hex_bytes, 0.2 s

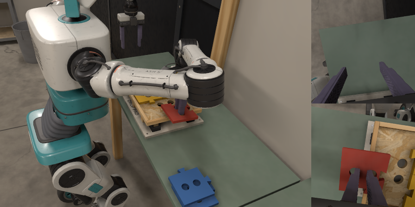R 125 612 776, 0 100 -1, -40 1 92, 17. L -101 576 1276, 0 100 0, 91 0 40, 80. Base. Camera 707, 3 60 80, 100 -5 0

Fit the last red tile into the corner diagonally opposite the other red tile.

9719EC81C7F9820800E0F8008008008008008005F2800800800
